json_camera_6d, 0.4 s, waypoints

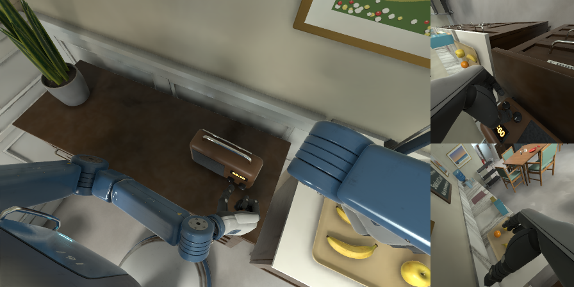R 371 81 429, 68 -20 70, 37 92 -10, 136, tips 21 -16 175, 30 148 177, 6 149 178, -18 150 173, -40 147 146. L 82 181 788, 19 -56 81, -78 -59 -22, 27, tips 21 -32 176, 22 -101 178, 9 -60 102, -14 -58 90, -30 -55 81. Camera 1795, 1 -46 -89
{"right": {"position": [0.371, 0.081, 0.429], "rotation": [0.630, -0.326, -0.704, 0.370, 0.924, -0.097], "gripper": 0.136, "thumb": [0.021, -0.016, 0.175], "index": [0.030, 0.148, 0.177], "middle": [0.006, 0.149, 0.178], "ring": [-0.018, 0.150, 0.173], "little": [-0.040, 0.147, 0.146]}, "left": {"position": [0.082, 0.181, 0.788], "rotation": [-0.601, 0.586, 0.544, -0.777, -0.590, -0.222], "gripper": 0.027, "thumb": [0.021, -0.032, 0.176], "index": [0.022, -0.101, 0.178], "middle": [0.009, -0.060, 0.102], "ring": [-0.014, -0.058, 0.090], "little": [-0.030, -0.055, 0.081]}}

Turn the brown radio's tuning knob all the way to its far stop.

{"right": {"position": [0.371, 0.082, 0.429], "rotation": [0.629, -0.325, -0.706, 0.369, 0.924, -0.097], "gripper": 0.136, "thumb": [0.021, -0.015, 0.175], "index": [0.030, 0.148, 0.177], "middle": [0.006, 0.149, 0.178], "ring": [-0.018, 0.150, 0.173], "little": [-0.040, 0.147, 0.146]}, "left": {"position": [0.080, 0.179, 0.787], "rotation": [-0.103, 0.841, 0.530, -0.874, -0.331, 0.356], "gripper": 0.027, "thumb": [0.022, -0.031, 0.176], "index": [0.022, -0.101, 0.178], "middle": [0.009, -0.061, 0.105], "ring": [-0.014, -0.057, 0.093], "little": [-0.030, -0.056, 0.085]}}
